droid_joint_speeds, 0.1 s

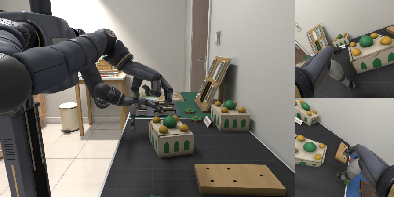R joints 66 56 -66 137 40 -90 72, 472 -182 208, 14 0 -99, 99 0 14, 67, tips 15 5 124, 24 88 125, 7 88 125, -10 41 66, -21 39 60. L joints 13 18 -63 126 139 95 -98, 431 51 70, 47 -7 -88, -82 -40 -41, 96, tips 15 20 119, 21 -114 120, 4 -115 121, -13 -115 117, -29 -113 96. Torso joints 678. Base. Camera 532 -797 378, -12 96 -24, 99 11 -2

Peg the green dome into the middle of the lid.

[0.00, 0.01, 0.00, 0.01, 0.00, 0.01, 0.00, 0.29, 0.000, 0.000, 0.000, 0.000, 0.000, 0.000, 0.000, 0.000, 0.000, 0.000, 0.000, 0.000, 0.000, 0.000, 0.000, 0.00, -0.01, -0.01, 0.00, -0.01, 0.01, 0.00, 0.00, 0.000, 0.000, 0.000, 0.000, 0.000, 0.000, 0.000, 0.000, 0.000, 0.000, 0.000, 0.000, 0.000, 0.000, 0.000, 0.000, 0.000, 0.000, 0.00]
